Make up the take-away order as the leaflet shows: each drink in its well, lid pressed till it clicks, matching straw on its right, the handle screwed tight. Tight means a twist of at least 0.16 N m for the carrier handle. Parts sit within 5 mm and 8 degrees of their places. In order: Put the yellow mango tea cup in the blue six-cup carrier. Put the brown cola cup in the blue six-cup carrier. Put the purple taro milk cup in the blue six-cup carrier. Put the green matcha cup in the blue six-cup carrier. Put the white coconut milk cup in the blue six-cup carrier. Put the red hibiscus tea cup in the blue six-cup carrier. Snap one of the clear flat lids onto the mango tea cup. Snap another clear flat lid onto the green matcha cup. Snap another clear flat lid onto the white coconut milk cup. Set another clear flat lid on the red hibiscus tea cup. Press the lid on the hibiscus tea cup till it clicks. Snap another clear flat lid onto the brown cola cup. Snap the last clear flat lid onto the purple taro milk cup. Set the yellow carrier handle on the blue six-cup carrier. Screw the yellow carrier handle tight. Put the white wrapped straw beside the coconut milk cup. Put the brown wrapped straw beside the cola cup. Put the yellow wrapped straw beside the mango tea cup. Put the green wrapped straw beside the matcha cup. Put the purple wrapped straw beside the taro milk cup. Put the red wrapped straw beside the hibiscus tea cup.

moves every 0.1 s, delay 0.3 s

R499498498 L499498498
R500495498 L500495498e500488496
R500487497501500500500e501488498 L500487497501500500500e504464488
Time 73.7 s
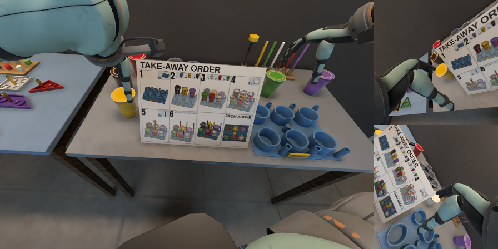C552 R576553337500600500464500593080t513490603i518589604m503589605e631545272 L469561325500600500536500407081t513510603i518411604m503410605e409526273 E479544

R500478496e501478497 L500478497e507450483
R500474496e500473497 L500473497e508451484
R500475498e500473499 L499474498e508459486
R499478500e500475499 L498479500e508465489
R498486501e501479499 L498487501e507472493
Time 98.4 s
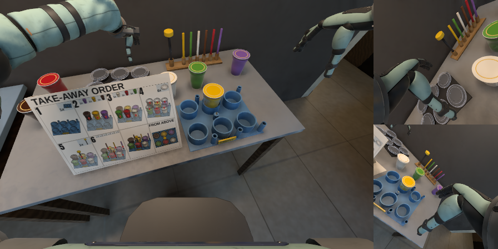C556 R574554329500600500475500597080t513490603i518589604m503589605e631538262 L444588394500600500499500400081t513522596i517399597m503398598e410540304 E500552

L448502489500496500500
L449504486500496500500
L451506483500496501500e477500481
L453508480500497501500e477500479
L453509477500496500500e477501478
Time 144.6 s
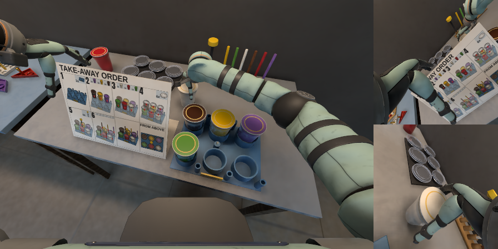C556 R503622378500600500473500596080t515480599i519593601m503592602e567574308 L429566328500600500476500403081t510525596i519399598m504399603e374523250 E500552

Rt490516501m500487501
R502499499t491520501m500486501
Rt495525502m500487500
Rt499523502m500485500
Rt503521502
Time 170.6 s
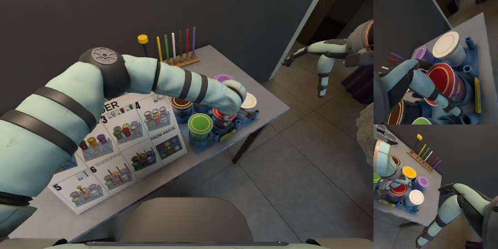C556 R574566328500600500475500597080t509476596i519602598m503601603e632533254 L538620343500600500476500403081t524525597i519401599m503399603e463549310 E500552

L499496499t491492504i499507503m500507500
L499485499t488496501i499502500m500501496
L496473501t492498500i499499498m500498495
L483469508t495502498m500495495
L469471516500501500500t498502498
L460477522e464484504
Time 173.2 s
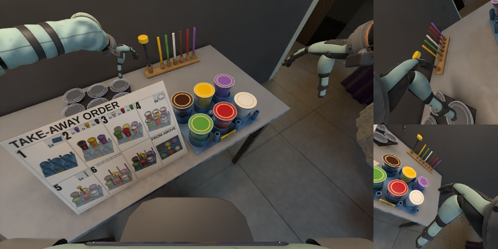C556 R574566328500600500475500597080t509476596i519602598m503601603e633533254 L439599381500600500470500405081t512523596i518399597m504398598e394543294 E500552

L452517482
L452517481
L453517481500501500500
L454517481
L453517481
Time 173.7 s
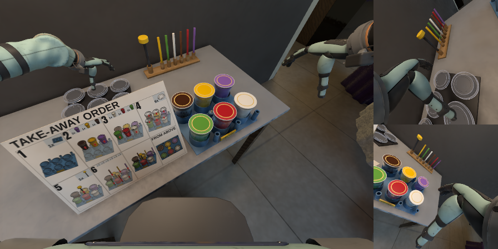C556 R574567328500600500475500597080t509476596i519602598m503601603e633533254 L412608373500600501469501405081t512523596i518399597m504398598e382546281 E500552

L453517481499501501500
L454517482
L459518484500501500500
L465517486
L477516490
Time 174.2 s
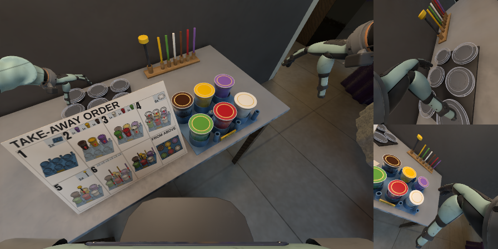C556 R574567328500600500475500597080t509476596i519602598m503601603e633533254 L388617364500600500468500405081t512523596i518399597m504398598e377551273 E500552

L488513494
L495507497
hold
hold
hold
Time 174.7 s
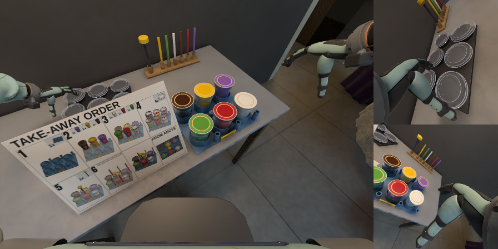C556 R574567328500600500475500597080t509476596i519602598m503601603e633533254 L372627358501600500467500406081t512523596i518399597m504398598e376559269 E500552

hold
hold
hold
L502498500
hold
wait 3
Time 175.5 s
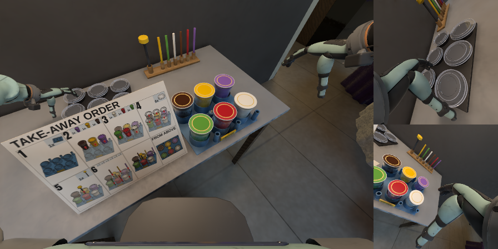C556 R574567328500600500475500597080t509476596i519602598m503601603e633533254 L372628358500600500467500406081t512523596i518399597m504398598e376559270 E500552

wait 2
L500508499e503502504
L499517499e505510506
L499521499e505517506
L499521499e506517506
L500517499
L500510499
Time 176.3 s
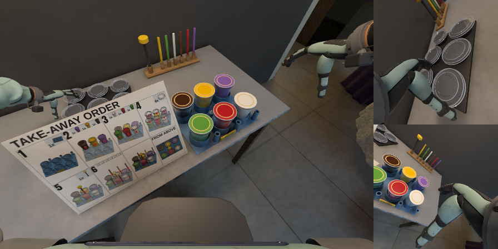C556 R574567328500600500475500597080t509476596i519602598m503601603e633533254 L372633358500600500467500406081t512523596i518399597m504398598e377562271 E500552

L500504499
L501500499
hold
hold
L500498499t502500501i500503502
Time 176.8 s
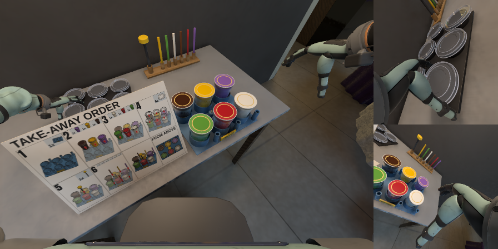C556 R574567328500600500475500597080t509476596i519602598m503601603e633533254 L372640358500600500467500406081t512523596i518399597m504398598e379567273 E500552

Lt502495504i500506503
Lt503491505i501508503
Li501508503
Lt499492503i500508503
Lt502494502i500508502
Lt502495502i500508502
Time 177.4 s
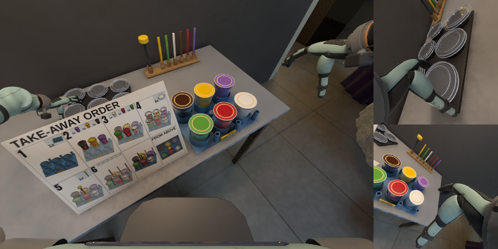C556 R574567328500600500475500597080t509476596i519602598m503601603e633533254 L372640358500600500467500406081t515518600i519405600m504398598e379567273 E500552

Lt502496501
Lt501497501
Lt499497501
Lt497496501
hold
L501496499
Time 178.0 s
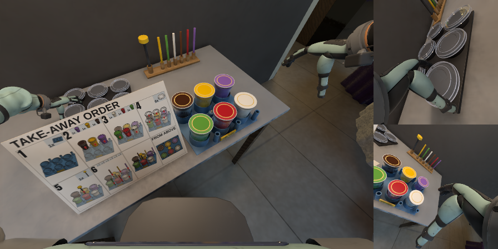C556 R574567328500600500475500597080t509476596i519602598m503601603e633533254 L372640358500600500467500406081t516516600i519409601m504398598e379566273 E500552

L502485499
L505473501500499501500
L519468506500497501500
L535470511500495500500
L545475515500494499500
